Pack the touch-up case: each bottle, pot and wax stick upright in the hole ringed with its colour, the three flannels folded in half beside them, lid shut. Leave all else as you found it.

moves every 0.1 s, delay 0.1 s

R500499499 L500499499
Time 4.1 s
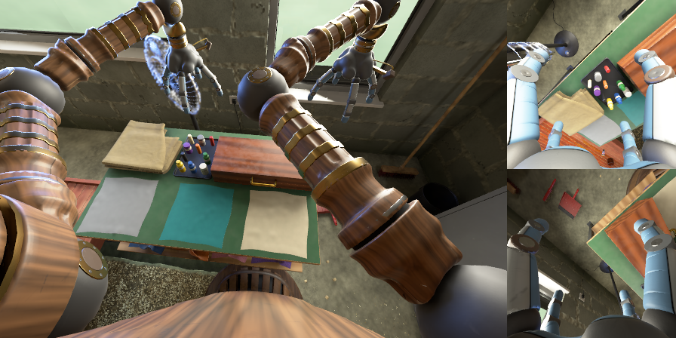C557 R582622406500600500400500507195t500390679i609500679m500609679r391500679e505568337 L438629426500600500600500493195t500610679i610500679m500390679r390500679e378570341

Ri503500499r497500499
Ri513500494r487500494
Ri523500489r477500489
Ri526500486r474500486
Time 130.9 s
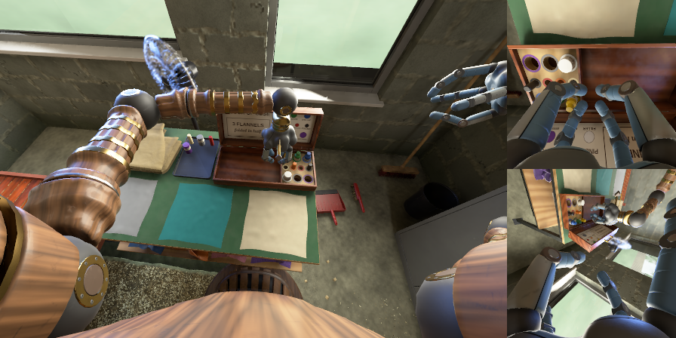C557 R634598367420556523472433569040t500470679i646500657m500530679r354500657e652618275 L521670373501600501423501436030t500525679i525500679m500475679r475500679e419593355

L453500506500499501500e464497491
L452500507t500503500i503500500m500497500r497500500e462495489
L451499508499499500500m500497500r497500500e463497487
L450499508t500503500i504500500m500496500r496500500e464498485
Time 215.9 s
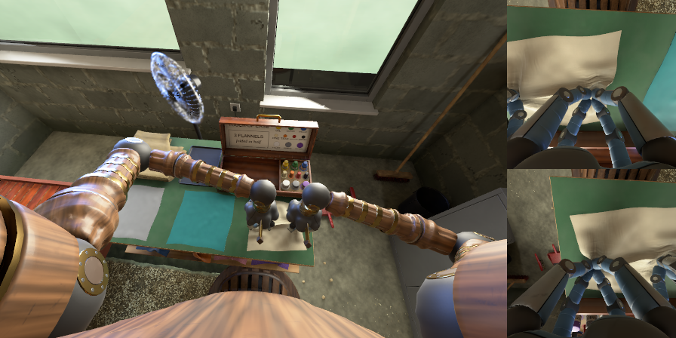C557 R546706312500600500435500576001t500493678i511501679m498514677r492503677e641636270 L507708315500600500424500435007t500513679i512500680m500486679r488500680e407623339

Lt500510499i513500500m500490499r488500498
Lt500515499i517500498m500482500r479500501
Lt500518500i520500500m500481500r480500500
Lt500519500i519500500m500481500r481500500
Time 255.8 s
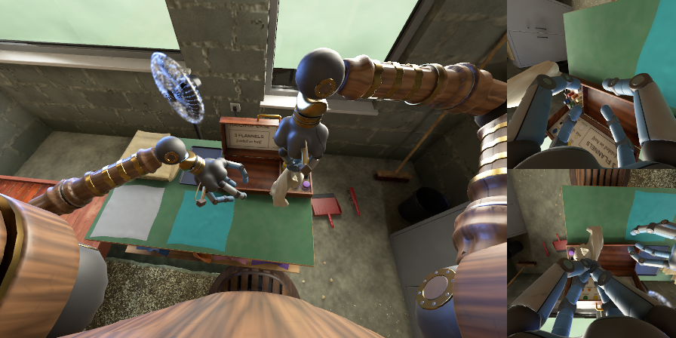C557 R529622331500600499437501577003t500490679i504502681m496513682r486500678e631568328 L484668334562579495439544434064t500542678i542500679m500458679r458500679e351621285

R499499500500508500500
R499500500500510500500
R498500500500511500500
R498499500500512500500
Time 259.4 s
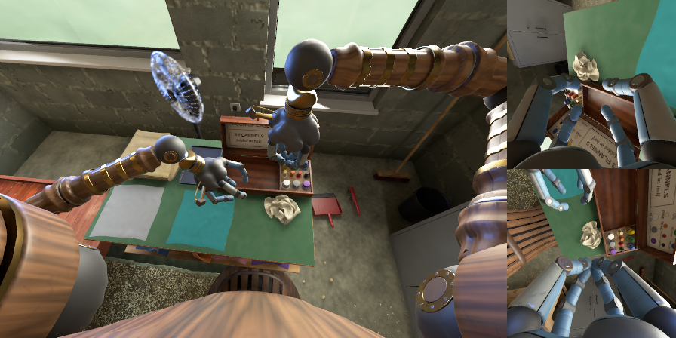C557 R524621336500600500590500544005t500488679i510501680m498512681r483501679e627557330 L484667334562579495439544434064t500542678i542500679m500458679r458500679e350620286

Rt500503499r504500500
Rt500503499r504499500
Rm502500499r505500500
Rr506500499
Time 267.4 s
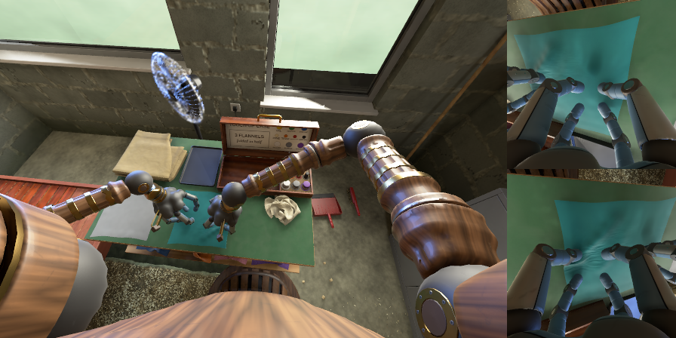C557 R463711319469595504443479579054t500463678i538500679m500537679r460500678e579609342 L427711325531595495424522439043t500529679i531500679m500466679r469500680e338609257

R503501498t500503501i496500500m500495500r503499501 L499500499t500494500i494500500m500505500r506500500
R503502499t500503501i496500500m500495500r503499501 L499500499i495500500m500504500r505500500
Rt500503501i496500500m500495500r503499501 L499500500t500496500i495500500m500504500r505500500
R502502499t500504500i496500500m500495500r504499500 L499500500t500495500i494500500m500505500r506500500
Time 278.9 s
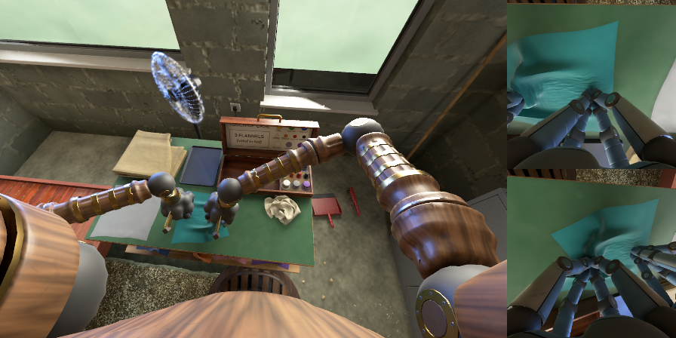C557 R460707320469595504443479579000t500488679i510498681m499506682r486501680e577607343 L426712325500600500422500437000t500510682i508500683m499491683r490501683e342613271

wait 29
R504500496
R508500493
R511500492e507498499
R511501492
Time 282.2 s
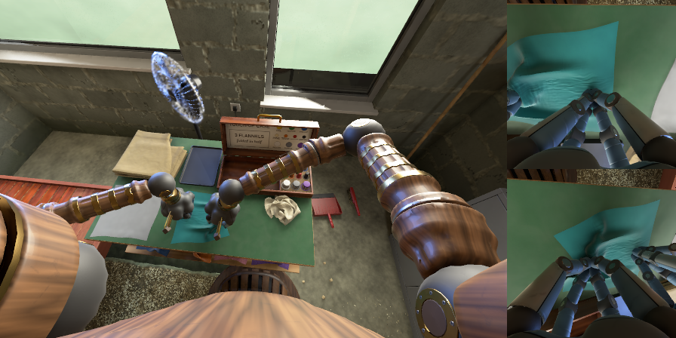C557 R462707319469595504443478579000t500488679i510498681m499506682r486501680e579607343 L426712325500600500422500437000t500510682i508500682m499491683r490501683e342613271

R511502492
R510503491
R509504492
R508506493
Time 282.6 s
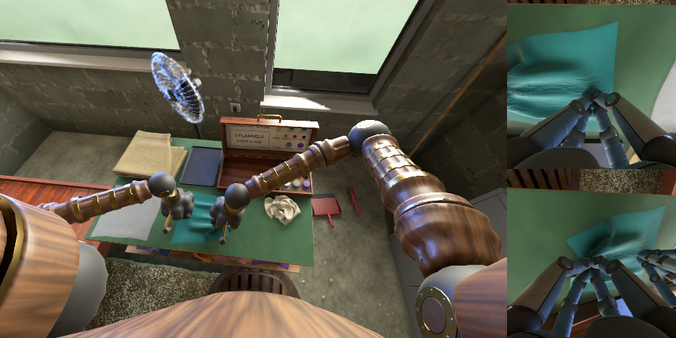C557 R467708316469595504443478579000t500488679i510498681m499506682r486501680e582608342 L426712325500600500422500437000t500510682i508500682m499491683r490501683e342614271

R506507494
R505507495t500514492i477502485m501476486r520499488
Rt500516490i473502482m501472483r524498485
R502502499t500518488i470502479m501468480r527498482
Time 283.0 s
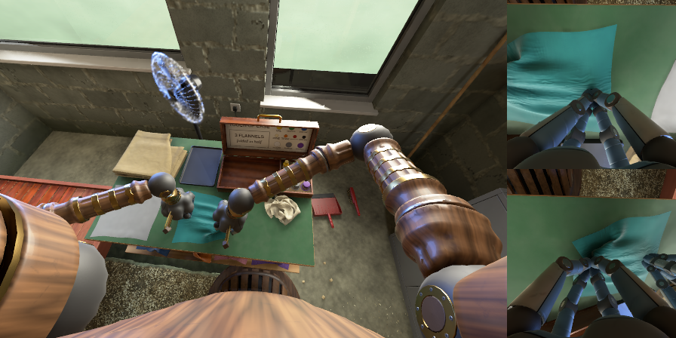C557 R469711314469595504443478579000t500488679i510498681m499506682r486502680e584610340 L426712325500600500422500437000t500510682i508500682m499491683r491501683e342614271

Rt500517490i472502481m501470482r525499484
Rt500512493i479502487m501478488r518499489
hold
Rt500509495i484502490m500485492r514499492 L500498499
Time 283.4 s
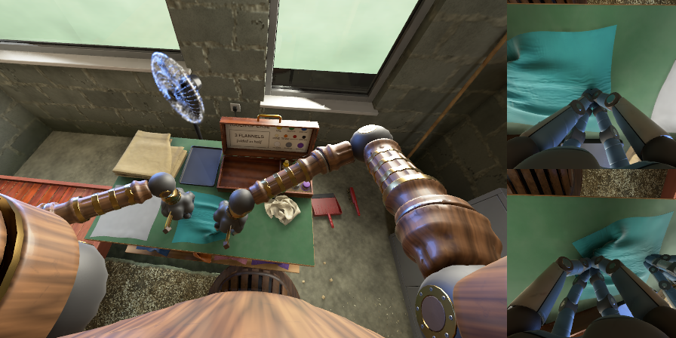C557 R469711314469595504443478579000t500489679i511498681m500506682r487501680e585611340 L426712325500600500422500437000t500510682i507500682m499491683r491501683e342614271

R500499499t500504498i493502495m500496496r507499497 L500496499t500469480i457500470m501542472r542499472
Rt500497500i503502497m500507497r499499499 L500494500t500477485i471500483m501534479r534499478
R500498499t500500499i500502498m500503495r502499499 L500493499t500487492i484500490m501518489r518499489
Rt500494499i505501498m500510497r497498498 L500493499t500501496i503500496m501499495r497499497
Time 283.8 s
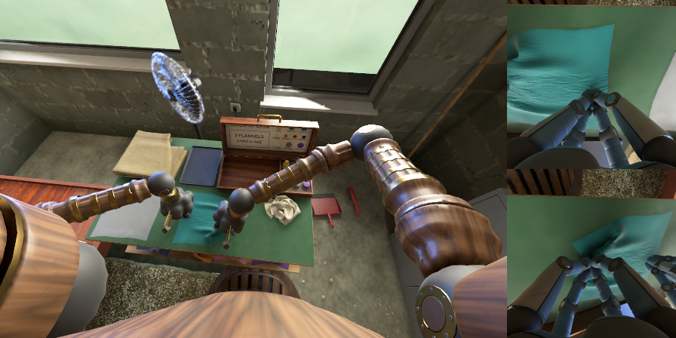C557 R469711313469595504443479579002t500487679i513499680m500509681r485501680e584611340 L426711325500600500422500437000t500511682i508500683m499491684r490501684e342613271

R499499499t500498500i500501499m500504499r500499499 L500494499t500496497i500500497m501502496r503499495
Rt500492500i506501499m500509500r494499499 L500495499500500498500t500502498i503500496m501498496r494499499
R500499499t500497500i503500500m500504500r497500500 L501495498500500496500t500498498i499500497m501502497r502500497
R500499499t500494500i507500500m500507500r493500500 L501495497500499495500t500504499i504501498m500497498r497500498
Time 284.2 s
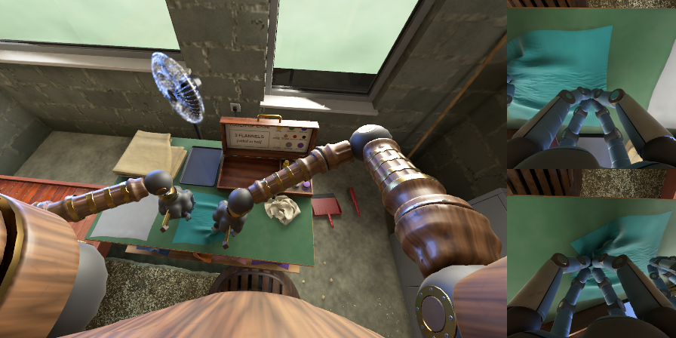C557 R469711313469595504443479579015t500482679i516500678m500516678r483500678e584610340 L426708325502600500422501437005t500512680i512500680m500487681r487500681e341611270

R500498499t500498501i504500501m500504501r497500501 L500496496500499496500t500500499i500500499m500500499r501500498
R500497499t500496501i505500501m500505501r495500501 L500496495500500496500t500505500i505500500m500495500r495500499
R500495499t500498500i503500500e499495503 L500496494499500495500t500502500i502500500m500498500r498500500
R499493499t500496500i505500500m500505500r496500500e498495503 L500496493499499495500t500507500i507500500m500493500r493500500
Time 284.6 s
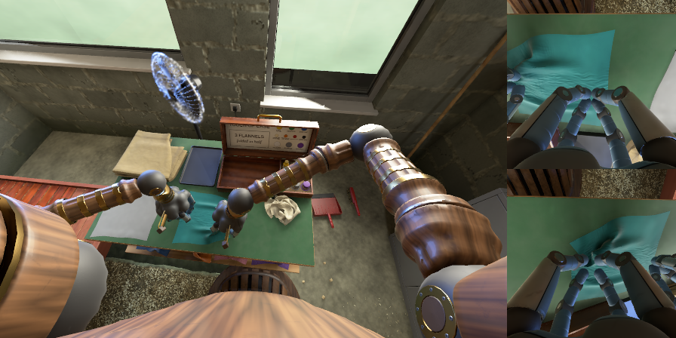C557 R468710313469595504443479579024t500478679i522500679m500522679r478500679e584610340 L426706323508600500423506436010t500515679i515500679m500485679r485500679e339610265

R499493499t500499500i502500500m500502500r498500500e499496502 L500496491500499495500t500502500i502500500m500498500r498500500
R499493498t500495500i505500500m500505500r495500500e499496502 L500497490500500495500t500506500i507500500m500493500r493500500
R499492498t500498500i502500500m500502500r497500500e499496502 L501497489500500495500t500502500i502500500m500498500r498500500
R498493498t500494500i506500500m500506500r494500500e498497502 L501497488500500495500t500507500i507500500m500493500r493500500
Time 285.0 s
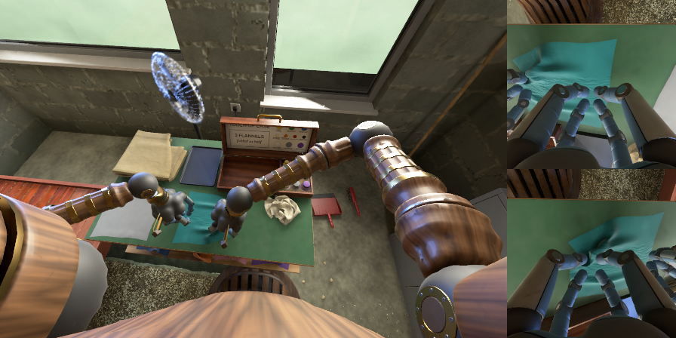C557 R468707313469595504443478579032t500474679i526500679m500526679r474500679e583608342 L426705320516599499424512436020t500520679i520500679m500480679r480500679e337607258

R497494497t500498500i502500500m500502500r498500500 L501497487499499495500t500502500i502500500m500498500r498500500
R497495495500499501500t500494500i506500500m500507500r494500500 L500498487499499496500t500506500i507500500m500493500r493500500e496491488
R497495494500498501500t500498500i502500500m500502500r498500500 L501498487500500496500t500502500i502500500m500497500r498500500e495486492
R497496493500498501500t500494500i507500500m500507500r493500500 L502498486500500496500t500507500i507500500m500492500r493500500e494484494
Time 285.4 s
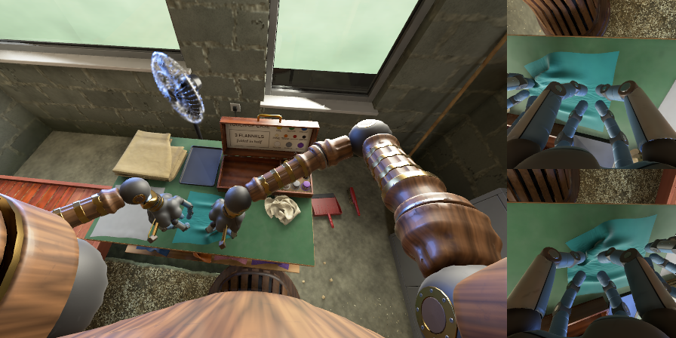C557 R466704312469595503442478578042t500469679i530500679m500531679r469500679e583607342 L426704315523597499426517435031t500526679i525500679m500475679r475500679e336605251

R496496491501498501500t500498500i503500500m500502500r498500500 L501498486499500496500t500502500i502500500m500498500r498500500e494484494
R495497490501498501500t500494500i507500500m500507500r493500500 L501499486499500496500t500506500i507500500m500493500r493500500e495485495
R495497490t500498500i502500500m500502500r498500500 L500499486500499496500t500502500i503500500m500498500r497500500e496484495
R496498490500499501500t500494500i506500500m500506500r494500500 L501499487500499496500t500507500i508500500m500493500r492500500e496485496
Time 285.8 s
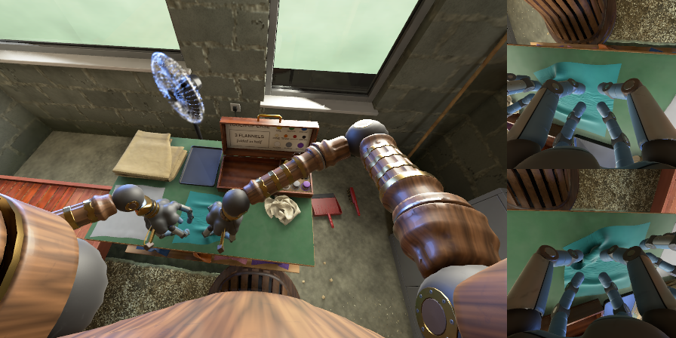C557 R464703308467595503440477577052t500464679i536500679m500536679r464500679e580607343 L427704309529596498427521435041t500531679i530500679m500470679r470500679e334598248

R496498491500498501500t500498500i502500500m500502500r498500500 L501499488499500497500t500502500i502500500m500498500r498500500e495485499
R496499492t500495500i505500500m500505500r495500500 L501499489499500497500t500507500i507500500m500493500r493500500e496486500
R497499493500499501500 L501500490t500508500i508500500m500492500r492500500e497487503
R499499495i503500500m500503500 L501500494500500499500m500492500
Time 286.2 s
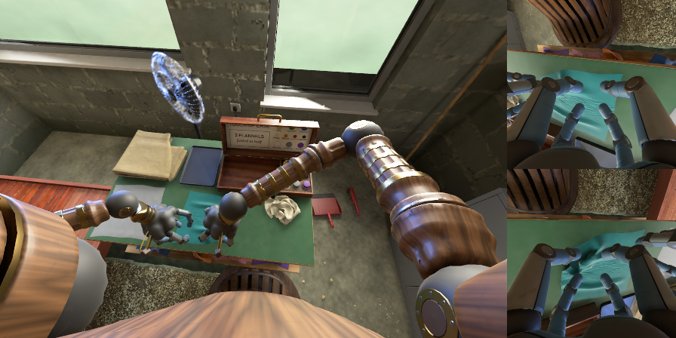C557 R462702305467594502439476575061t500459679i540500679m500540679r460500679e578609343 L427703304533594498429524434053t500537679i536500679m500464679r464500679e332591247

hold
R501500499
hold
hold
R502500501502500500500 L501501499500501500500
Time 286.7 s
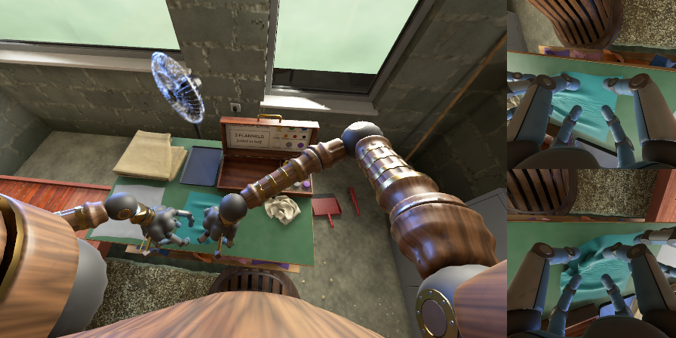C557 R462702304466594502439476575065t500458679i542500679m500542679r458500679e578609342 L427703303534594498429524434065t500542679i542500679m500458679r458500679e331589247

R503501503504500500500 L501502499
R504502505506500500500 L501504499500501500500
R505503505507500499500 L501505499500502500500
R505505504507500499500 L502505499
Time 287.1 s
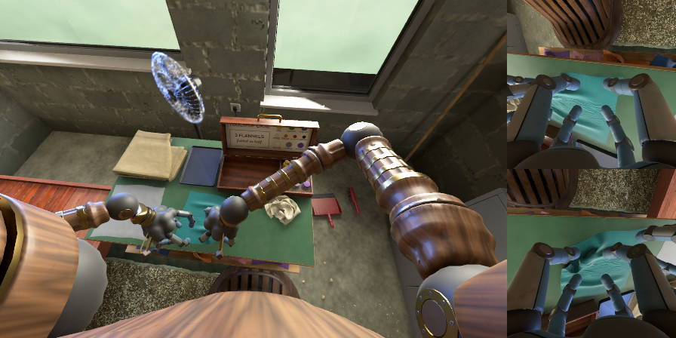C557 R463703307466594508438471573065t500458679i542500679m500542679r458500679e578610342 L427705303534594497428524435065t500542679i542500679m500458679r458500679e331590248

R504505504508500500500 L502505499500501500500
R503506502508500500500e493504499 L502506498501502500500
R502506500507500499500 L502506498501502500500
R501506500505500500500 L501505498500502500500
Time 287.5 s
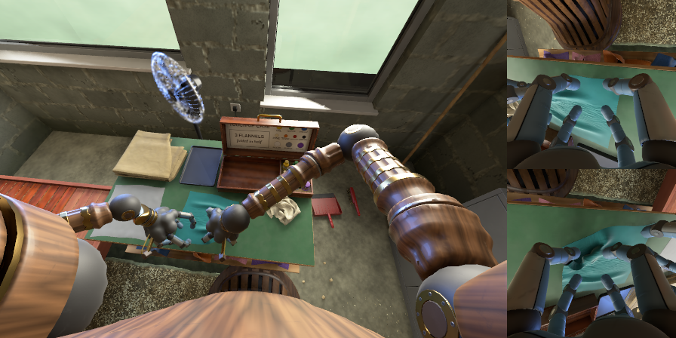C557 R464705309467593519438464570065t500458679i542500679m500542679r458500679e576611342 L428708303534594497426525437065t500542679i542500679m500458679r458500679e332591249

R501507499 L501505499
R502506499 L502504499500501500500
R501505499 L502503499
L501501499500501501500
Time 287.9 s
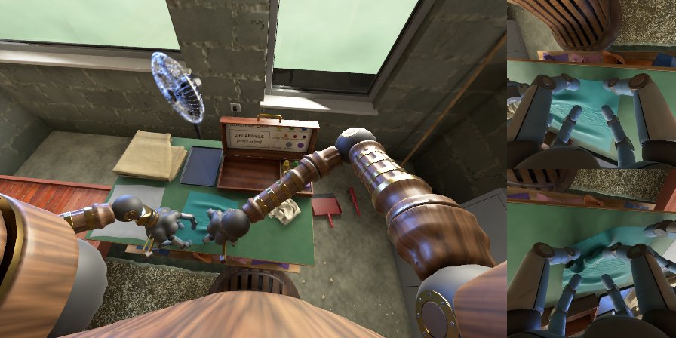C557 R464708309467592522438462569065t500458679i542500679m500542679r458500679e575614341 L428710303534594496425524439065t500543679i542500679m500458679r458500679e332593251

hold
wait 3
R501500499
R501501499
hold
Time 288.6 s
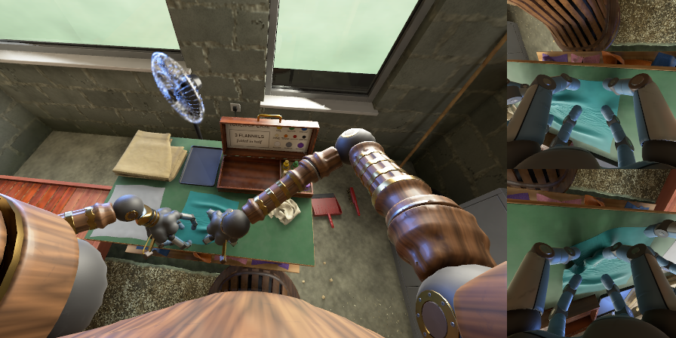C557 R464709309467592522438462569065t500458679i542500679m500542679r458500679e575614340 L428710303533594495424524439065t500543679i542500679m500458679r458500679e332593251

hold
R501500499
R501501499
hold
R500501499
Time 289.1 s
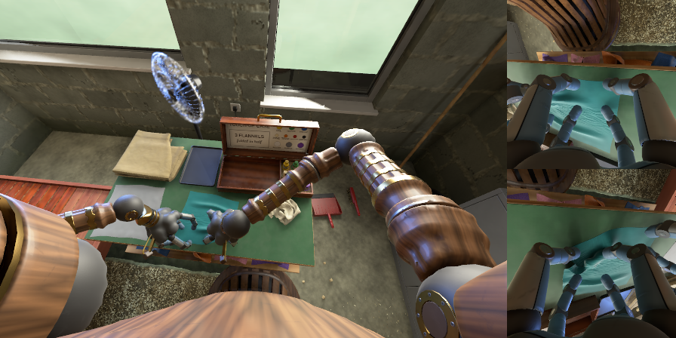C557 R464709309467592521438462569064t500458679i542500679m500542679r458500679e575614340 L428710303533594495424524439065t500543679i542500679m500458679r458500679e332593251

hold
Rt500499500
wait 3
Rt500498501
R501500498
R501501495
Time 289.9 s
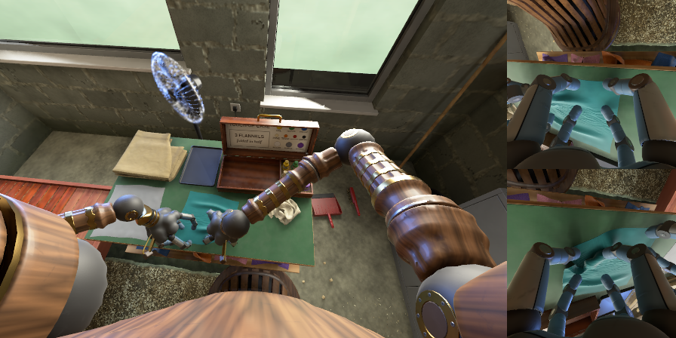C557 R464709309467592521438462569064t500458678i542500679m500542679r458500679e575614340 L428710303533594495424524439065t500543679i542500679m500458679r458500679e332593251

R501501492
R501500490
R501500491t500497501
R501501492t500496501
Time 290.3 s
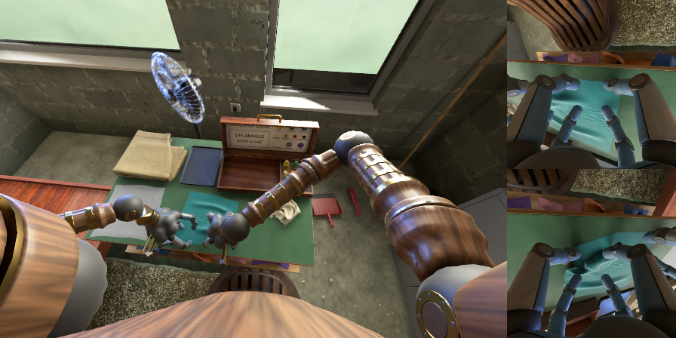C557 R464710306467592521438462569063t500459678i542500679m500542679r458500679e574616340 L428710303533594495424524439065t500543679i542500679m500458679r458500679e332593251

R501501492
R502501491
R502501491
R501500491t500495502
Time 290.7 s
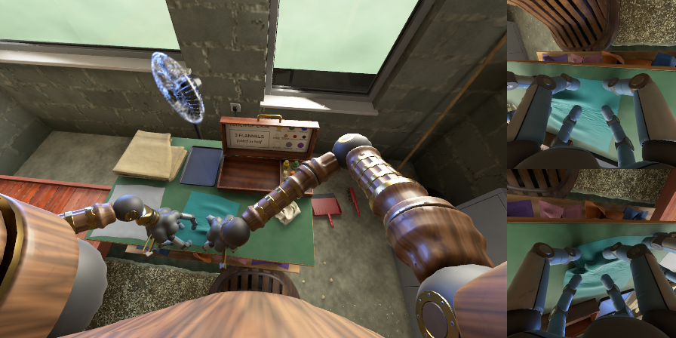C557 R464710303467592522438462568063t500460678i542500679m500542679r458500679e574618339 L428710303533594495424524439065t500543679i542500679m500458679r458500679e332593251

R501501491
R501501491t500495502
R501501491t500494502
R501501491
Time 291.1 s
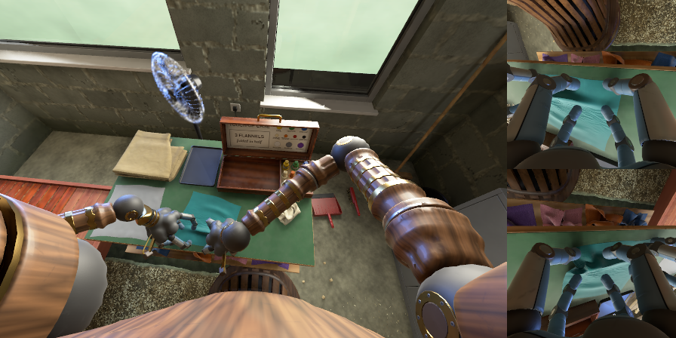C557 R464710300467592521438462569063t500459679i542500679m500542679r458500679e573620338 L428710303533594495424524439065t500543679i542500679m500458679r458500679e332593251

R502501492
Rt500493502
hold
hold
R501495498 L501493500
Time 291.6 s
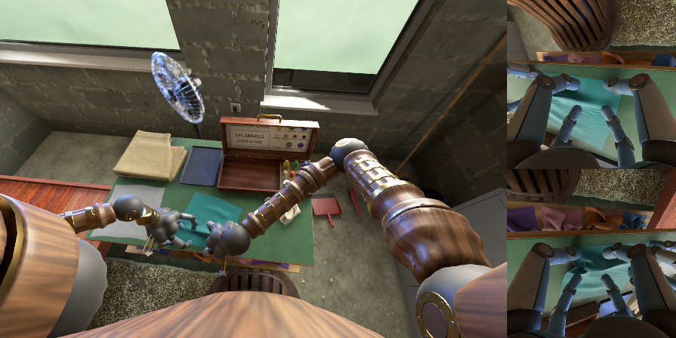C557 R465710298467592522438462568063t500459679i542500679m500542679r458500679e573621337 L428710303533594495424524439065t500543679i542500679m500458679r458500679e332593251

R501490499t500492502 L501487500
R501485500t500498501 L501484501
R501484501500501500500t500504499e498492505 L501485503
R501488503499502500500t500505499 L503490507500501500500
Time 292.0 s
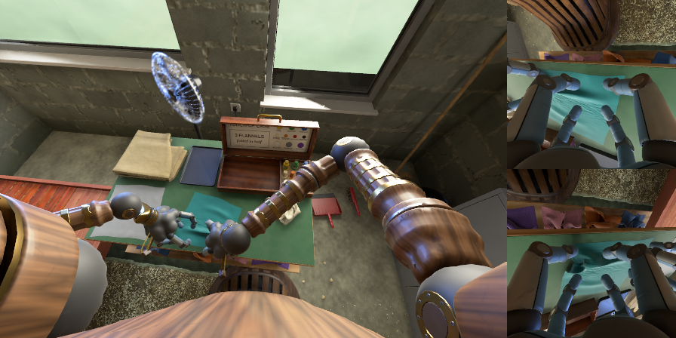C557 R465706298467592521438462569070t500452680i542500679m500542679r458500679e573620338 L428706303533594495424524439065t500543679i542500679m500458679r458500679e332590252

R501494506498503500500t500504499 L504496510500502500500
R504498511496505501500t500502499 L506499516500503500500
R507499517495507501500 L509500522500504500500
R510499523495508501500e524493499 L512500528500504500500
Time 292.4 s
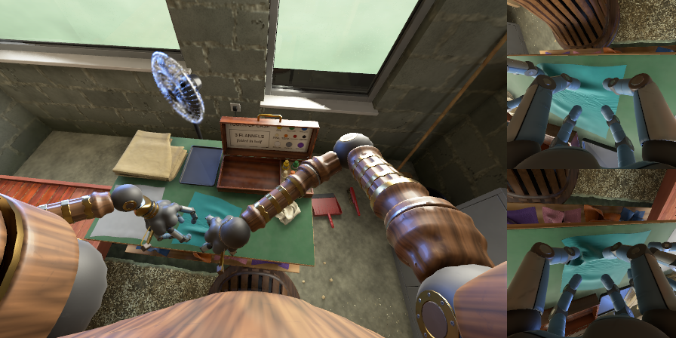C557 R465702301468593520442464573065t500457679i542500679m500542679r458500679e576617339 L429703309533594494423524441065t500543679i542500679m500458679r458500679e332589258

R511500528494508502500e526490499 L513500532501503500500
R511501530494508502500e526490499 L513500534501503500500
R510500530494507501500 L513500534500503500500
R508499528494507501500 L511499533500503500500
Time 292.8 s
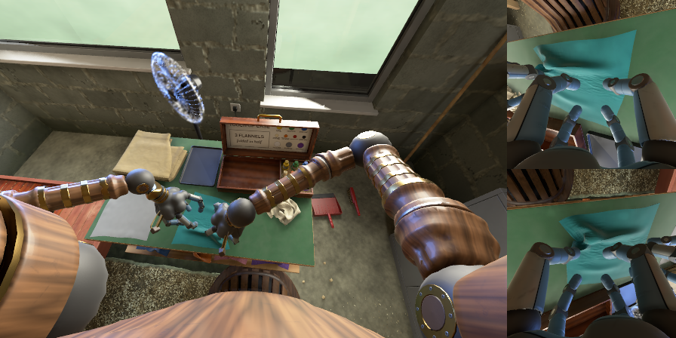C557 R469703313468594515452470583065t500458679i542500679m500542679r458500679e586614338 L434703322533594492419524446065t500543679i542500679m500458679r458500679e335592274

R507501525495507501500 L508500531501503500500
R504505521497504501500 L506501527501503500500
R502508517e504497500 L504503522
R502512512500501500500e501500500 L502509517
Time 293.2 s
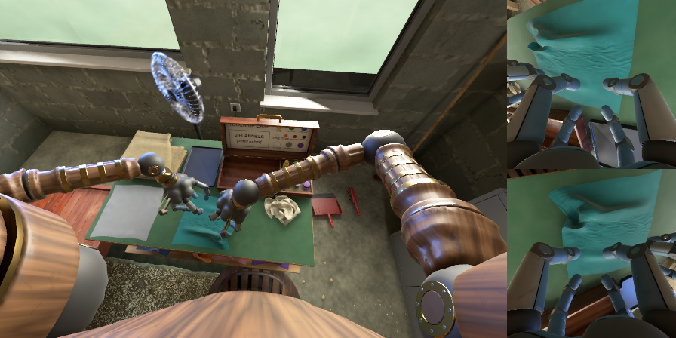C557 R472704324468594511460476589065t500458679i542500679m500542679r458500679e593612337 L438704336533594490417524450065t500543679i542500679m500458679r458500679e339594287

R501514506e499503499 L501513512
R500513502 L500513506
R500509500 L500511501
R501505499 L500506499
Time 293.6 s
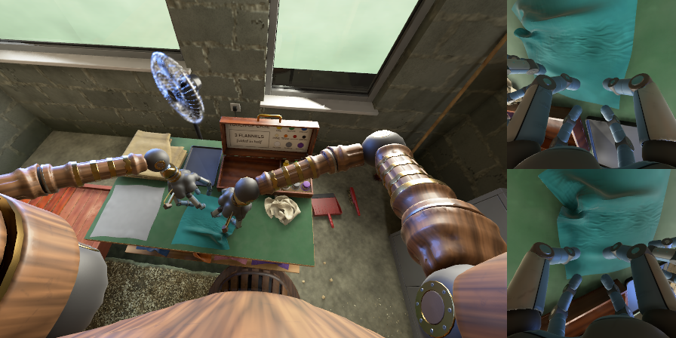C557 R472709328468594511461476589065t500458679i542500679m500542679r458500679e593613336 L439709342533594490417524450065t500543679i542500679m500458679r458500679e342597291

hold
hold
hold
R500501499 L501501499
hold
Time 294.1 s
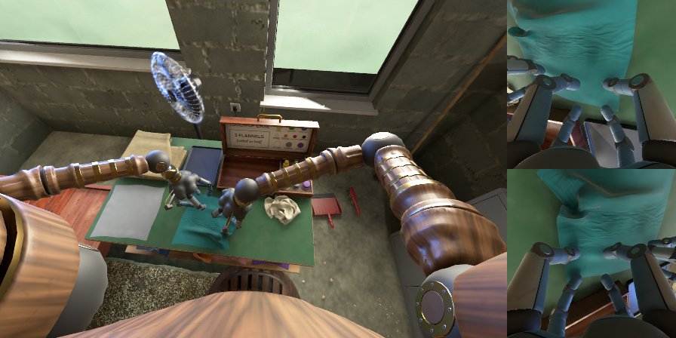C557 R472711328468594511461476589064t500458679i542500679m500542679r458500679e593614336 L439710342533594491417524450065t500543679i542500679m500458679r458500679e342598291

R500502499r499500500
hold
Rt500499501
L501501499
hold
Rt500498501r499500501
hold
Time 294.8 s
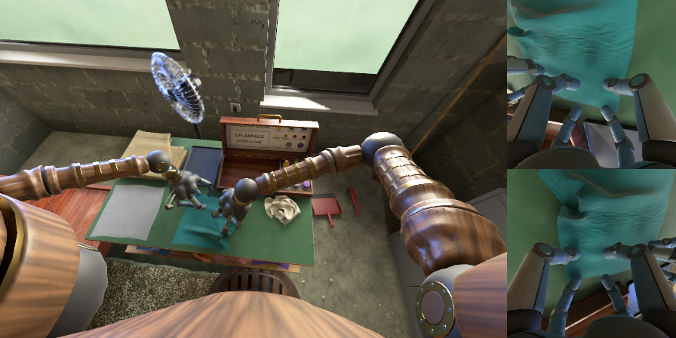C557 R472711328468594511461477589063t500459679i542500679m500542679r458500679e593614336 L439711342532594491417524450065t500542679i542500679m500458679r458500679e342599291

hold
Rr499499501
Rt500497501
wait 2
Rr498500500
R500502499499500501500 L501501499499500500500
Rt500497501
R500502500r498499501
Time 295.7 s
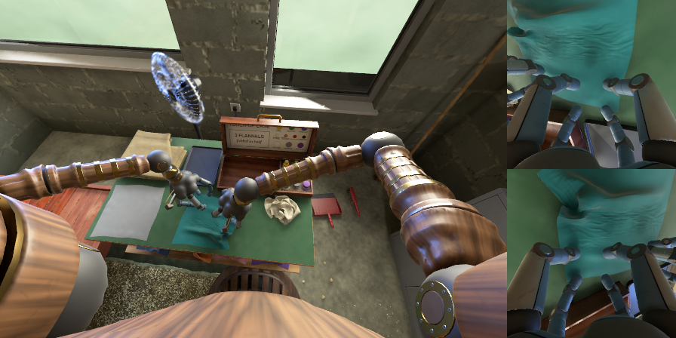C557 R472711328468594510461478589064t500458679i542500679m500542679r458500678e593614336 L439711342532594490416523450064t500542679i542500679m500458679r458500679e343599292

L501501498500500499500
hold
Rt500497501
R500503499
hold
Lt500501500r499501501
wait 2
R500503499500500501500r498500502 L501501499499500500500t500501501
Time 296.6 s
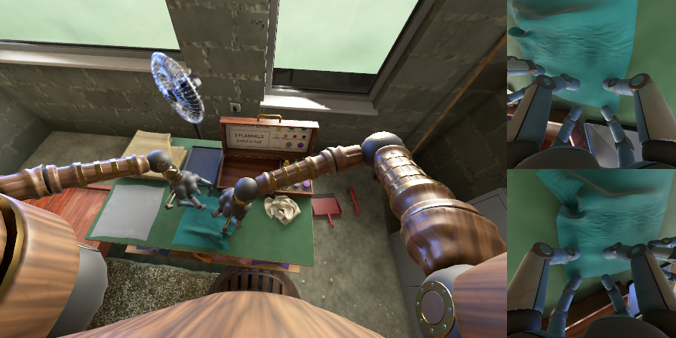C557 R472711328468594510461478589064t500458679i542500679m500542679r458500678e593614336 L439711342532594490417523450065t500542679i542500679m500458679r458500679e343599292

R500502499498500502500 L501502499497500500500
Rt500496502 L500502499497500500500
Rr497499502 Lt500501500
R499503499t500498501 L501501498r498501501
